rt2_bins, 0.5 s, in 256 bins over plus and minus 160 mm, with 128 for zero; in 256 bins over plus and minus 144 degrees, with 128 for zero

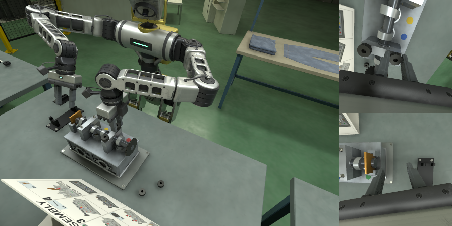R 457 -139 184, 42 9 -91, 20 -98 0, 49. L 447 109 180, -1 0 -100, -100 -6 1, 25. Base. Camera 788 447 681, -68 -27 -68, -44 89 9

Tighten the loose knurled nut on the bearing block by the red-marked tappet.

0 128 128 128 128 128 128 141 128 129 128 128 127 72 254 128 128 128
